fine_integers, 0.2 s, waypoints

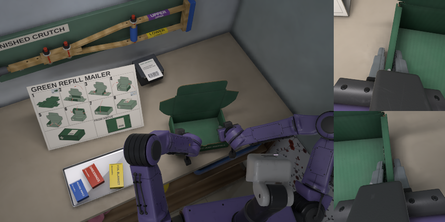R 505 -135 832, 62 -9 -78, 5 -99 16, 20. L 504 100 830, 61 14 -78, 4 -99 -14, 20. Base. Camera -110 333 2110, 50 -15 -85, -18 -98 7
50533,-13473,83226,28425,1524,9744,1975,50374,10009,83019,-28329,149,-9678,2031,0,0,0

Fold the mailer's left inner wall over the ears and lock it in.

48860,-10085,83147,28452,2471,9885,1773,47108,13109,82927,-28059,-836,-9485,1924,-2,0,1
